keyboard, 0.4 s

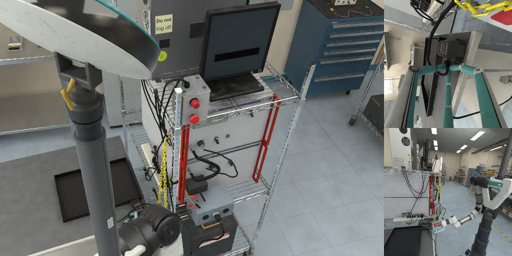R -203 1583 1066, -29 45 85, -13 86 -50, 2, tips 0 -11 198, 6 6 198, -1 2 198. Base. Camera 1608, 4 67 74, 100 -6 0

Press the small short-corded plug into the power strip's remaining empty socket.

> x2 thumb 0 -4 2 index 5 3 3 middle -6 3 3
